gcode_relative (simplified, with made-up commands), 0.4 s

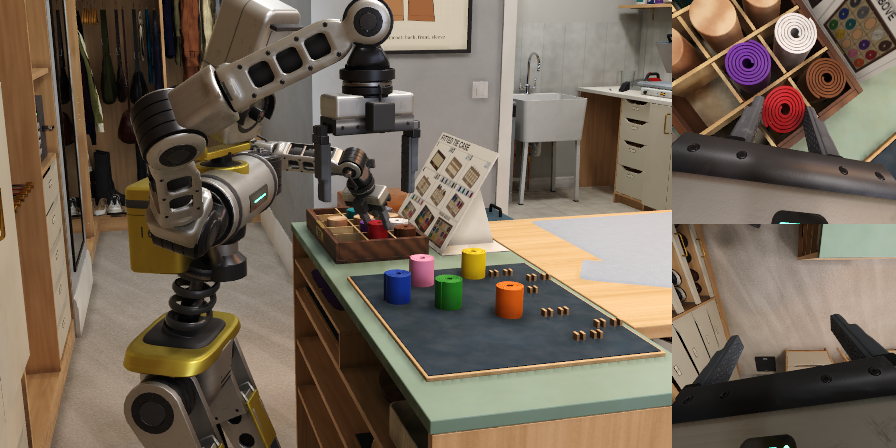R 378 -413 391, 0 0 -100, 81 59 0, 110. L 254 588 90, 22 51 -83, 92 -40 0, 49. Base. Camera 532 -1431 602, -18 95 -24, 98 19 -1

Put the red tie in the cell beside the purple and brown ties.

T2 G91 G1 X0.2 Y-0.2 Z-13.7 A0.0 B0.0 C0.0 S67.0
